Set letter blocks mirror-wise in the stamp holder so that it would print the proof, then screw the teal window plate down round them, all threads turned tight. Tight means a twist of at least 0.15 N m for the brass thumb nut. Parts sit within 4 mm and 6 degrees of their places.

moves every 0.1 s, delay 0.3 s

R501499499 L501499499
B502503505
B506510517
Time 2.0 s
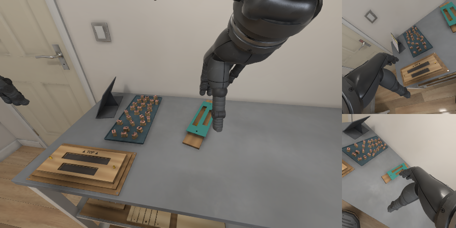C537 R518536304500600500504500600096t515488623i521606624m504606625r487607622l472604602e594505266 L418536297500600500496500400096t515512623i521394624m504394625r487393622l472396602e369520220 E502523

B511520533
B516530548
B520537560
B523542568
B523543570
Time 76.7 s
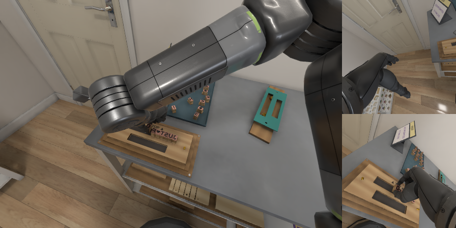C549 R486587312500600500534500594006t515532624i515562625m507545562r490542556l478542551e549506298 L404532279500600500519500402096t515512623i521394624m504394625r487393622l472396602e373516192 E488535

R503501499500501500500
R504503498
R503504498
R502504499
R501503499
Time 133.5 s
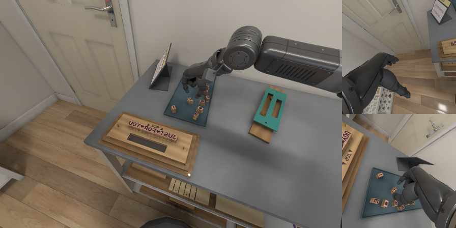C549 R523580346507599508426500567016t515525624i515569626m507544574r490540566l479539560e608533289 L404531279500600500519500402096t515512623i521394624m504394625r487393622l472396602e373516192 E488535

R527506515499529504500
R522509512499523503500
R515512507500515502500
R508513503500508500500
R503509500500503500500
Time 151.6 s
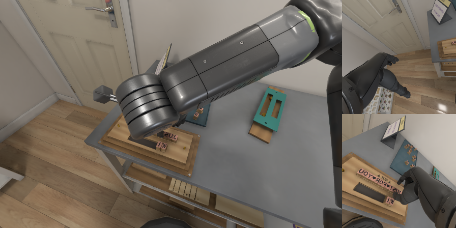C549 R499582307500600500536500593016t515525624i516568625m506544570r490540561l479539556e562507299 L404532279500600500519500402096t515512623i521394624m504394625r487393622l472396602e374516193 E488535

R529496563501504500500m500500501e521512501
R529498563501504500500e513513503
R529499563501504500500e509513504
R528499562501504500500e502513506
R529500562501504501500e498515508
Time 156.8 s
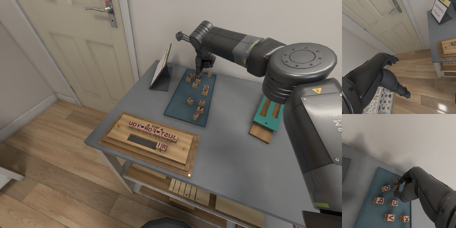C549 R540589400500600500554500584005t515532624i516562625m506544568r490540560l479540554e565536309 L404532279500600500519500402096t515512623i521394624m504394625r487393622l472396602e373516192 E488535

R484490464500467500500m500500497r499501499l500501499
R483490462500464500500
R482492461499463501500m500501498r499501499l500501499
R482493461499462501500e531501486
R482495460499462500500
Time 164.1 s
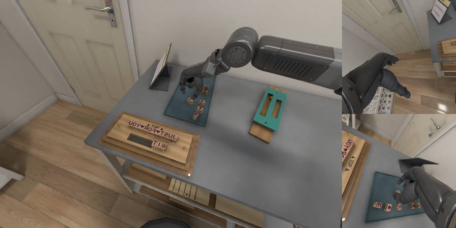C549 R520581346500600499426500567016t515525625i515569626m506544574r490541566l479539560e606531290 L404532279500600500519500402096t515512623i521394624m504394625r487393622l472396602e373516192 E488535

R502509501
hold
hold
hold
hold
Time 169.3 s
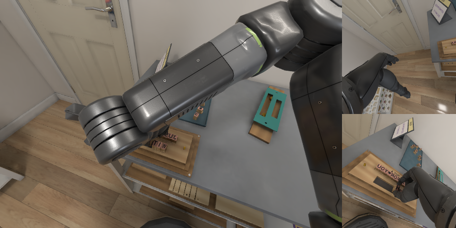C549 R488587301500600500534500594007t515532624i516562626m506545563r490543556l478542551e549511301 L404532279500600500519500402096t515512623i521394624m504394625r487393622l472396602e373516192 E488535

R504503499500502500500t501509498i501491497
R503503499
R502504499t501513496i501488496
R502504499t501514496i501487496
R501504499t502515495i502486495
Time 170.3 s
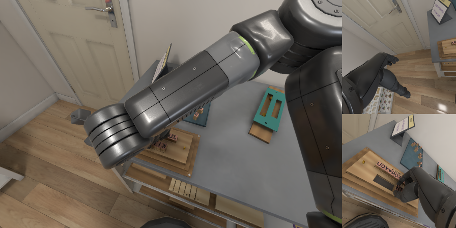C549 R488590301501600500536500593006t515532624i516562625m506545563r490543556l478542551e548513302 L404532279500600500519500402096t515512623i521394624m504394625r487393622l472396602e373516192 E488535

hold
Rt501511497i502489497
Rt500504499i500496499
R501500499t500499500i500501500
Rt500499500i500501500
Rt500498500i500502500
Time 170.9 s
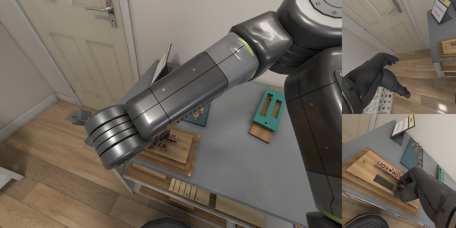C549 R488591301500600500535500593006t515532624i516562625m506545563r490543556l478542551e548513302 L404532279500600500519500402096t515512623i521394624m504394625r487393622l472396602e373516192 E488535

Rt500498500i500502500
R501498500t500495500i499505500m500500502r500499501l500499501
R501490500m500501504r500500503
R502481501500499500500m500499505r500498506l500499504
R506478504500495500500m500498507r500499504l501499503
R513481510500490500500r500497504l501499506
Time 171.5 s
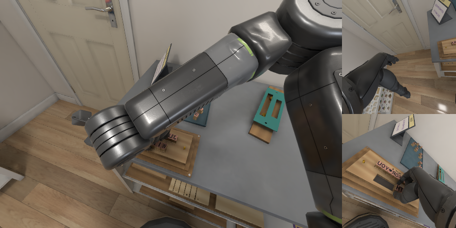C549 R488591301501600500535500594012t515528624i515566626m506545563r490543556l478541551e548513302 L404532279500600500519500402096t515512623i521394624m504394625r487393622l472396602e373516192 E488535

R522485518500483500500m500500505r500498504e548496498
R531488526500477500500m500500502l500499504e562502495
R536491530500472501500m500500502r500500502l500500502
R538493532500470501500r500501501
R539495533501469500500r500501501
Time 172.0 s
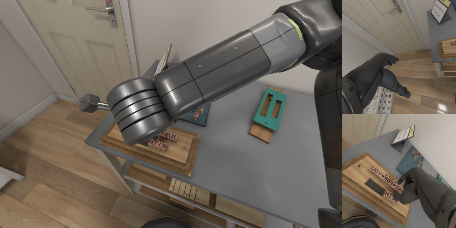C549 R495582307501600500518500598016t515525624i515569626m506543572r490539564l479539558e560510301 L404532279500600500519500402096t515512623i521394624m504394625r487393622l472396602e374516192 E488535

R539497533501469500500
R538500532501470500500e559529473
R538502532500470500500e548527473
R537504531500470500500e535524477
R534506530501472500500
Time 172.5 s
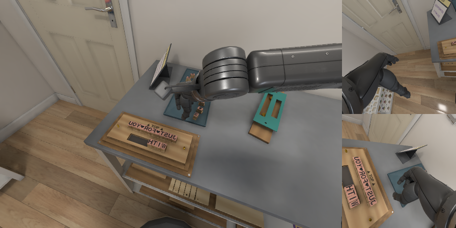C549 R514579324500600500465500594016t515525624i515569626m506543574r490540566l478539559e598521292 L404532279500600500519500402096t515512623i521394624m504394625r487393622l472396602e373516192 E488535

R529508525501476500500
R523510519501481500500
R514513511501488500500
R507514505
R502509501500498500500
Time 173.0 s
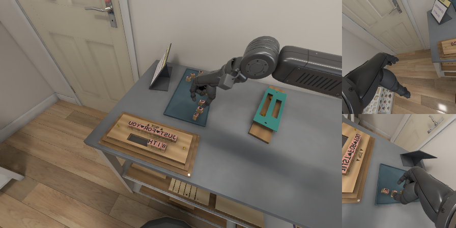C549 R530582338500600500428500569016t515525624i515569626m506543574r490540566l478539559e615534282 L404532279500600500519500402096t515512623i521394624m504394625r487393622l472396602e373516192 E488535

hold
R500499499
hold
hold
hold
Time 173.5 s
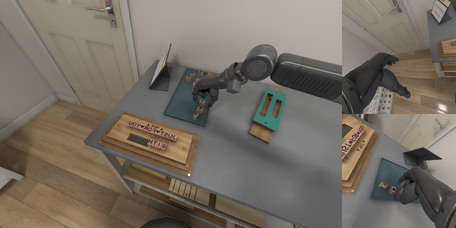C549 R533588341500600500421500561016t515525624i515569626m506543574r490540566l478539559e617537282 L404532279500600500519500402096t515512623i521394624m504394625r487393622l472396602e373516192 E488535

R500505499
R500510499
R501513499
R501511499
R500507499
R500504499
hold
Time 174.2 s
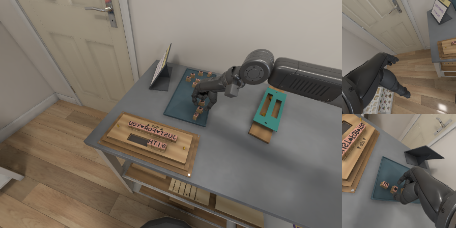C549 R533591341500600500421500561016t515525624i515569626m506543574r490540566l478539559e617539282 L404532279500600500519500402096t515512623i521394624m504394625r487393622l472396602e373516192 E488535

hold
hold
R500500499t500502500i500496500
Rt500504500i500494500
Rt500504500i500494500
Rt500504500i500494500
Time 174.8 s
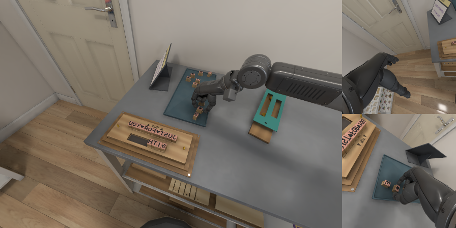C549 R533594341500600500421500561016t515525624i515569626m506543574r490540566l478539559e617540282 L404532279500600500519500402096t515512623i521394624m504394625r487393622l472396602e373516192 E488535

Rt500504500
Rt500501500
Rt501504499i501493498
R501498499t501509497i502488496m500500497r500500497l501500497
R501489499t501511497i502488496
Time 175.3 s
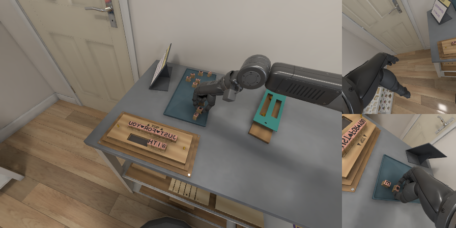C549 R533594341500600500421500561008t515530624i515562626m506543574r490540566l478539559e617540282 L404532279500600500519500402096t515512623i521394624m504394625r487393622l472396602e373516192 E488535

R500479499t501513496i502488496m500500497r500500497e499491499
R494475495500504500500i502488496m500500497r500500497l501500498
R487476489500510500500t501513496i502487495m500500497l501500498
R476479480500518500500m500500497r500500497l500500498
R467482473500524500500m500500497r500500497l500500498
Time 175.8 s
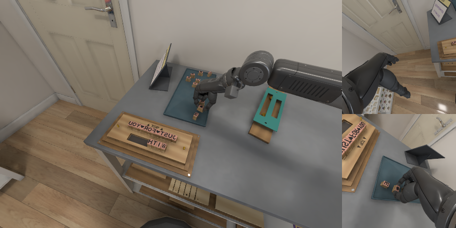C549 R533590341500600500421500561006t515530624i516560625m506543571r490540563l479539557e617538282 L404532279500600500519500402096t515512623i521394624m504394625r487393622l472396602e373516192 E488535

R461486468500528500500m500500497l500500498e469471519
R459489467500530500500i502488496m500500497r500501498l500501498e459466523
R458492466500531500500m500500497r500501498l500501498e447465526
R458496466500532500500e435466526
R458497466500532500500e424467522
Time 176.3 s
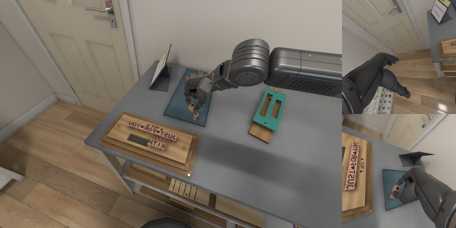C549 R520581331500600500445500583006t515530624i516560625m507544566r490540559l479540553e609528286 L404532279500600500519500402096t515512623i521394624m504394625r487393622l472396602e373516192 E488535

R458499465500532501500m500501499r499501499l500501499e419471516
R460501467500530501500
R464505469500528500500
R471509475499523500500r500502499
R479511481499517501500
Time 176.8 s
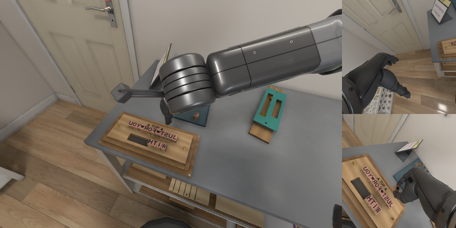C549 R501578315500600500492500600006t515530624i516560625m507544563r490541557l479541552e576511298 L404532279500600500519500402096t515512623i521394624m504394625r487393622l472396602e373516192 E488535

R489514490500509501500
R496516496500503500500
R500512499500501500500
hold
hold
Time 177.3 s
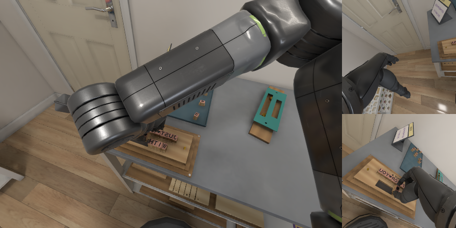C549 R485584303500600500533500594007t515530624i516560625m507545563r490543556l478542551e548509300 L404532279500600500519500402096t515512623i521394624m504394625r487393622l472396602e374516192 E488535

hold
hold
hold
hold
hold
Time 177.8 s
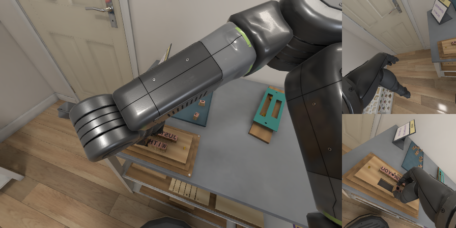C549 R484587303500600500534500594007t515530624i516560625m507545563r490543556l478542551e546511301 L404532279500600500519500402096t515512623i521394624m504394625r487393622l472396602e373516192 E488535

R502499500
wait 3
R502500499
R503502499500501500500
R504503500
R503504500500501500500
R502504499e498500500
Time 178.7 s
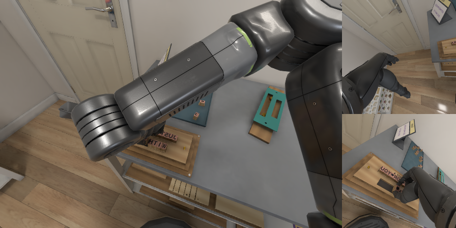C549 R485587303500600500534500594007t515530624i516560625m507545563r490543556l478542551e546511301 L404532279500600500519500402096t515512623i521394624m504394625r487393622l472396602e373516192 E488535

R501505499e496499499
R501504499e498500500
R501504499
Rt502514496
R501500500
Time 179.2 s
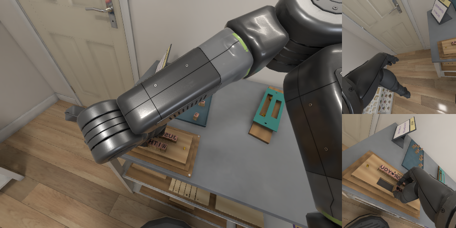C549 R485590303500600500535500594007t515530624i516560625m507545563r490543556l478542551e546512301 L404532279500600500519500402096t515512623i521394624m504394625r487393622l472396602e373516192 E488535

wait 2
R502500499t501507498i501494498
Rt499500500i500499500
Rt500499500i500501500
R501500500t500498500i500501500
Rt500498500i500502500
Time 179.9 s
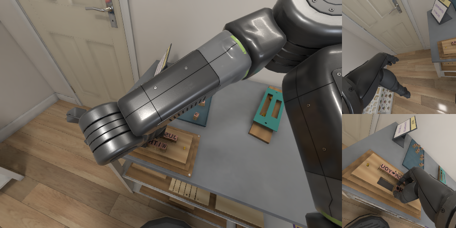C549 R486591303500600500535500594007t515530624i516561625m507545563r490543556l478542551e546512301 L404532279500600500519500402096t515512623i521394624m504394625r487393622l472396602e373516192 E488535

R501498499t500498500i500503500
R501489499t500496500i499506500m500499504r500498504l500499503
R502481501t500497500
R507479509500501501500t500499500m500499508r500498507l501498506
R514483519500502501500
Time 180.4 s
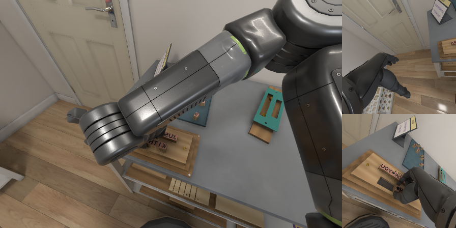C549 R486591303500600500535500594012t515527624i516564625m507545563r490543556l478542551e546512301 L404532279500600500519500402096t515512623i521394624m504394625r487393622l472396602e373516192 E488535

R524486533501503502500i500501500r500500504l500500503
R531489544501505502500m499500502r500500502l500500502
R537491552501506503500m499500502r500500502l500500502e546504499
R539494554502506503500m500500502r500500502
R540494556502505503500m500500502
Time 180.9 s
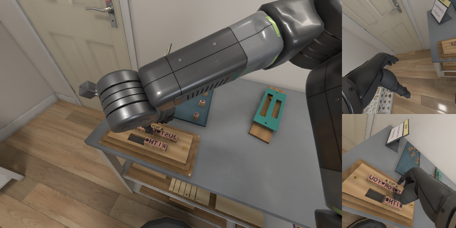C549 R491583311499600501537500593016t515525624i515569625m507543571r490541563l479539557e556510301 L404532279500600500519500402096t515512623i521394624m504394625r487393622l472396602e374516193 E488535

R540495556502505503500
R540497556502506503500m500501501e530512497
R540498557503506503500e524511497
R540498556503506503500e520512498
R540499556502506503500e514513500
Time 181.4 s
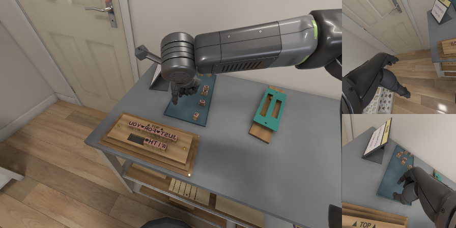C549 R512580342493600503547501588016t515525624i515569625m506543574r490541566l478539559e578515300 L404532279500600500519500402096t515512623i521394624m504394625r487393622l472396602e373516192 E488535

R539499556502506503500
R539501556503506503500
R539501556503506503500
R539502556503506503500e493514508
R537504554503505502500e487515510
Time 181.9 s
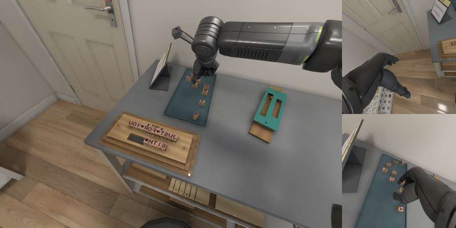C549 R533579371489599507556501583016t515525624i515569625m506544574r490541566l478539559e587521299 L404532279500600500519500402096t515512623i521394624m504394625r487393622l472396602e373516192 E488535

R534505550503505502500e482517512
R528507543503505502500
R521509533503504502500
R512512521
R505512510
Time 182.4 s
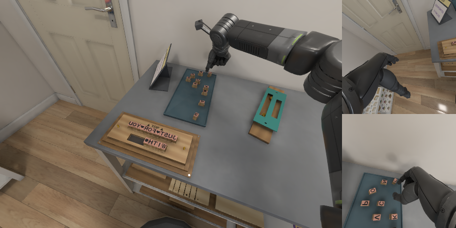C549 R552582399485598511564501577016t515525624i515569625m506544574r490541566l478539559e583530303 L404532279500600500519500402096t515512623i521394624m504394625r487393622l472396602e373516192 E488535

R501508503
hold
hold
R499499499
hold
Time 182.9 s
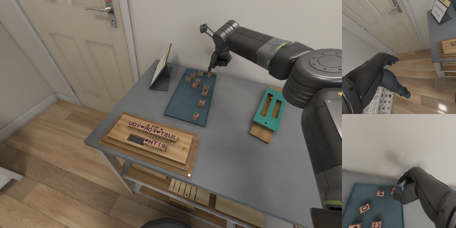C549 R558588407484598513566500575016t515525624i515569625m506544574r490541566l478539559e577537307 L404532279500600500519500402096t515512623i521394624m504394625r487393622l472396602e373516192 E488535

hold
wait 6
R500504499
R500510499
R501513499
R501511499
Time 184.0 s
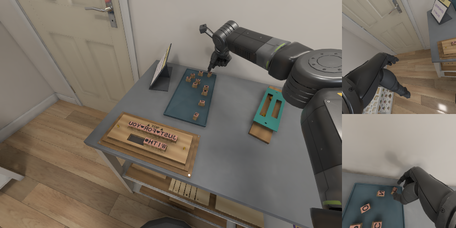C549 R557588407484598514566500575016t515525624i515569625m506544574r490541566l478539559e577537307 L404532279500600500519500402096t515512623i521394624m504394625r487393622l472396602e373516192 E488535

R501507499
R501504499
hold
hold
hold
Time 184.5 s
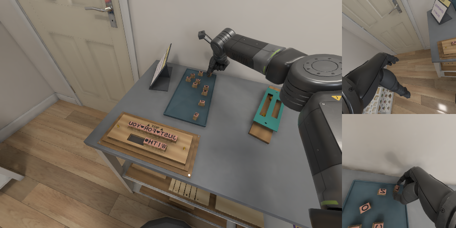C549 R557593407484598514566500575016t515525624i515569625m506544574r490541566l478539559e577539307 L404532279500600500519500402096t515512623i521394624m504394625r487393622l472396602e373516192 E488535

R500499499t500504500i500495500
R500500499
Ri500494500
Rt500503500i500495500
Rt500503500
hold
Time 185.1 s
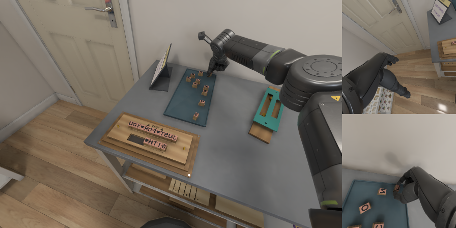C549 R557594407484598514566500575011t515528624i515565626m506544574r490541566l478539559e577540307 L404532279500600500519500402096t515512623i521394624m504394625r487393622l472396602e373516192 E488535

Ri501495498
R501497499t501507498i502490497m500500498r500500498l501500498
R501489499t501513496i502485495m500500497r500500497
R500480498t501514496i502487496m500500497l501500497
R495476491t501514496i502487496m500500497r500500497e504485496
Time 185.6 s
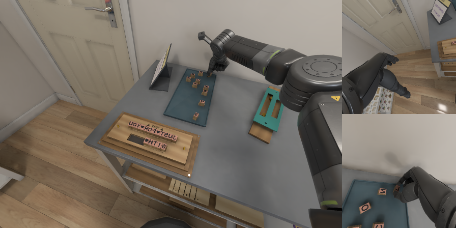C549 R557594407484598514566500575008t515530624i515561625m506544574r490541566l478539559e577540307 L404532279500600500519500402096t515512623i521394624m504394625r487393622l472396602e373516192 E488535

R488478481500498500500m500500497r500500497l501500498e511481493
R477481467500497500500m500500497l500500498e519478488
R468484455500495500500m500500497r500500497l500500498e522480487
R462488446500494500500e520481487
R460490442499494500500t502514496m500500497r500501497l500501498e515483489
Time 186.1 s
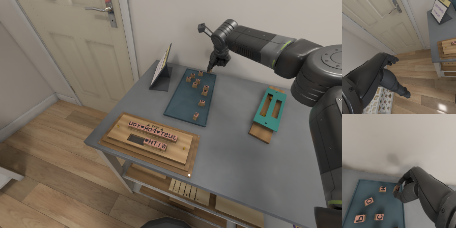C549 R555586404484598514565500576007t515530624i516560625m507544570r490541562l479539556e580534305 L404532279500600500519500402096t515512623i521394624m504394625r487393622l472396602e373516192 E488535

R459492441499494500500e507484491
R458494441499494501500m500500497r500501498l500501498e504487493
R457495440499493501500e497487496
R457496440499493500500e492487498
R457496441499493500500m500501499r499501499l500501499e486486500
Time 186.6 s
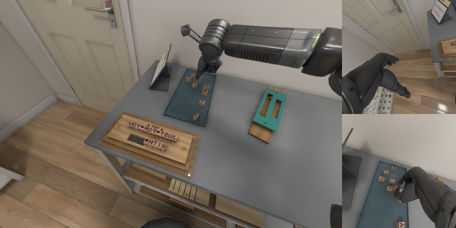C549 R533580375483598513557499582007t515530624i516560625m507544565r490541558l479540552e589524299 L404532279500600500519500402096t515512623i521394624m504394625r487393622l472396602e373516192 E488535

R457498441499494500500e481486502
R457499440499494500500
R458500441499494500500
R457501440499493500500e464488505
R458502441499493500500e458486503
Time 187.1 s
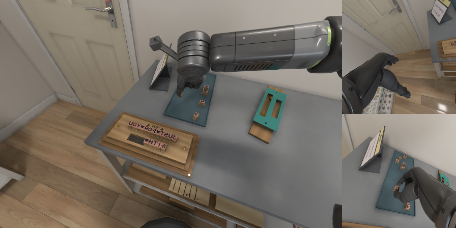C549 R511578344482598511548499588007t515530624i516560625m507545563r490542556l478542551e585517298 L404532279500600500519500402096t515512623i521394624m504394625r487393622l472396602e373516192 E488535

R461504444499494500500
R464505449499495501500
R471507458499495501500
R478510468
R488514481500498500500
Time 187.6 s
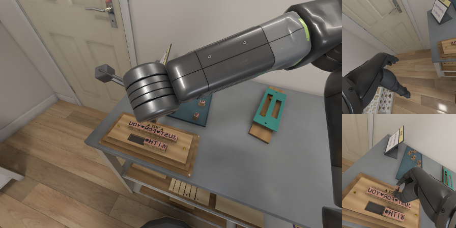C549 R489580315481598508538499593007t515530624i516560625m507545563r490542556l478542551e566511300 L404532279500600500519500402096t515512623i521394624m504394625r487393622l472396602e373516192 E488535

R495516491e485505502
R500511497e493503501
hold
hold
hold
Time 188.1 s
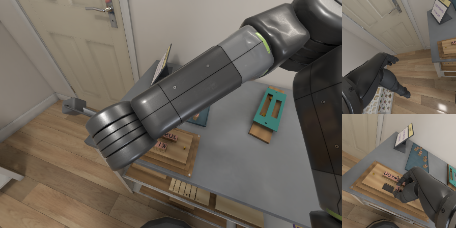C549 R481586304481598508534499594007t515530624i516560625m507545563r490542556l478542551e551511301 L404532279500600500519500402096t515512623i521394624m504394625r487393622l472396602e374516193 E488535

R501499500
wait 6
R502499500
hold
hold
hold
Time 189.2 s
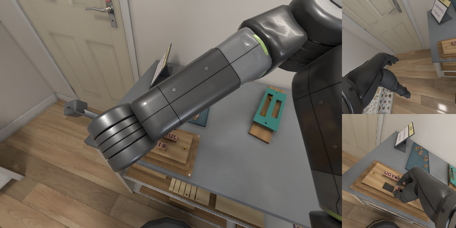C549 R481587304480598507534500594007t515530624i516560625m507545563r490542556l478542551e550512301 L404532279500600500519500402096t515512623i521394624m504394625r487393622l472396602e373516192 E488535

R502500499
R503501499500501500500
R504503499
R503504499
R502504500
R502504500
R502504499
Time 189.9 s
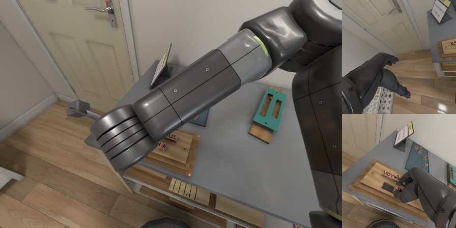C549 R482587304481598507535500594007t515530624i516560625m507545563r490542556l478542551e551512302 L404532279500600500519500402096t515512623i521394624m504394625r487393622l472396602e373516192 E488535

R501503499
R501502499
hold
hold
hold
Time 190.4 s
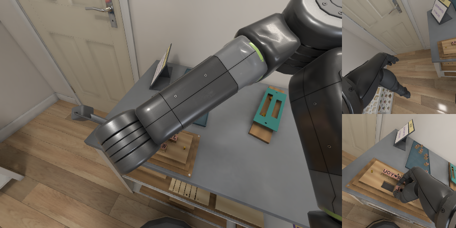C549 R482590304481598507535500594007t515530624i516560625m507545563r490542556l478542551e550513302 L404532279500600500519500402096t515512623i521394624m504394625r487393622l472396602e373516192 E488535

R501500500t501507498i501494498
Rt500499500i500499500
R501500499i500501500
R501500499t500499500i500502500
Rt500498500i500502500
R501498499t500497500i500503500
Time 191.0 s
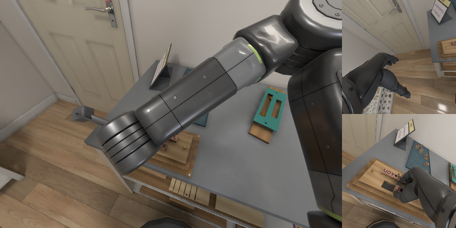C549 R482591304481598508535500594009t515529624i515561626m507545563r490542556l478542551e550514303 L404532279500600500519500402096t515512623i521394624m504394625r487393622l472396602e373516192 E488535

R501489499t500495500i499506500m500498503r500500503l500499503
R502480501t500498500m500499503r500499504
R507478510500503501500t500499500m500499507r501497504l501498506
R513482521500507502500i500501500r500499505
R520487536501512502500r500500504l500500503e524496498
